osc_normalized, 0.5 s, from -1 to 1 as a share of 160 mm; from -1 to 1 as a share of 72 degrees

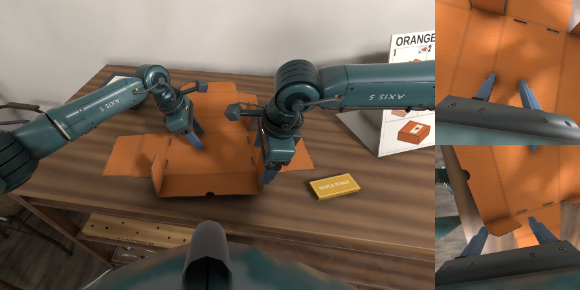R 406 -114 72, 14 7 -99, 99 -2 14, 87. L 539 34 18, 1 -44 -90, -100 -1 -1, 50. Base. Head -2 47. Camera 104 -3 447, 68 -2 -73, -3 -100 0

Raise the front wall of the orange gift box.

[0.361, -0.002, 0.081, 0.002, 0.010, 0.003, -0.55, -0.004, 0.004, 0.000, -0.004, -0.001, -0.002, 0.08, 0.000, 0.000, 0.000, 0.000, 0.000]
